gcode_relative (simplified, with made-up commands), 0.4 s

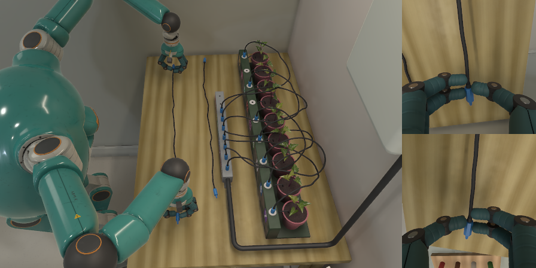R 343 -357 54, -4 -1 -100, 99 -11 -4, 5, tips 0 -12 129, 12 10 130, -12 11 131. L 525 267 57, -2 3 -100, -88 47 3, 5, tips 0 12 129, 12 -10 130, -12 -11 131. Base. Camera 262 -801 1009, 21 58 -78, 94 -34 -1

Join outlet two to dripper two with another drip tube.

T1 G91 G1 X40.2 Y-5.5 Z60.5 A12.7 B4.2 C-11.0 S0.0
T2 G91 G1 X47.3 Y-18.8 Z72.9 A-5.2 B4.4 C17.6 S0.0
T2 M100 (index) 0.0 -1.1 0.2
